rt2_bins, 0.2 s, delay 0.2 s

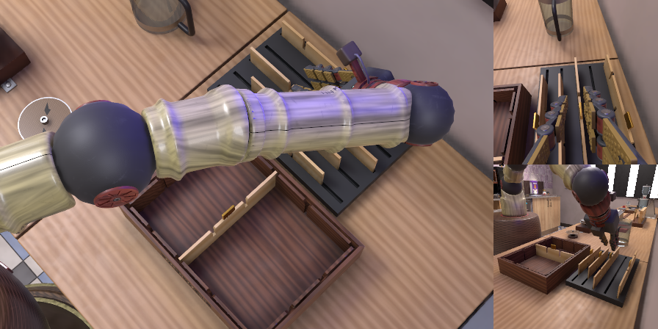R 695 -348 130, 22 68 -70, 95 -32 -1, 24. Base. Camera 180 -572 1148, 31 22 -92, 52 -86 -3

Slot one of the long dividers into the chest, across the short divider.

0 128 128 128 128 128 129 209 128 128 128
